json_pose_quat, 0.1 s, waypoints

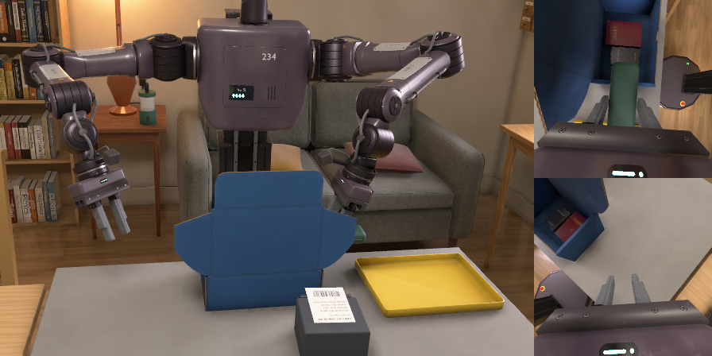R 520 -315 925, 31 35 -88, 75 -66 0, 30. L 508 139 921, 1 -33 -94, -100 -4 0, 51. Base. Camera 1603 -160 1493, -92 13 -38, 12 99 4
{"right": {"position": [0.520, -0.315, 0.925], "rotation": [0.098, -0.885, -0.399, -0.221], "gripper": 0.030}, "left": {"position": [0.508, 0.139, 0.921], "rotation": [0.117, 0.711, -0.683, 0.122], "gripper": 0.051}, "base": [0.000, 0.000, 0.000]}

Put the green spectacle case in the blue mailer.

{"right": {"rotation": [0.101, -0.884, -0.400, -0.222]}, "left": {"position": [0.510, 0.024, 0.918], "rotation": [0.123, 0.702, -0.691, 0.126], "gripper": 0.041}}
